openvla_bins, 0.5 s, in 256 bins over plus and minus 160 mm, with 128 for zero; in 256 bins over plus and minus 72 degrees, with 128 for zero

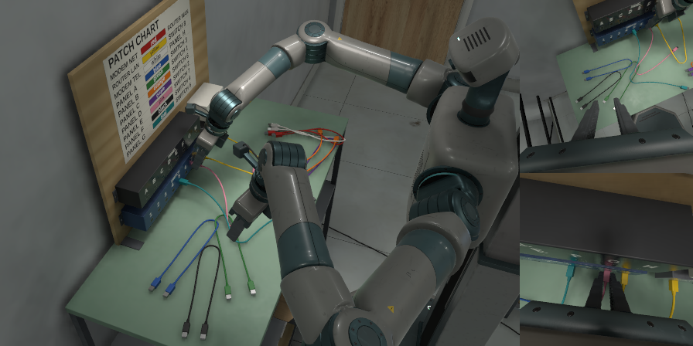R -193 -31 1491, -39 58 71, 34 -62 70, 14. L -44 120 1045, -32 54 78, 58 -54 61, 36. Base. Camera 1054, 2 -74 -67

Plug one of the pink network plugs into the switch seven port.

133 129 127 128 128 128 57 128 128 128 128 128 128 72 128 128 128
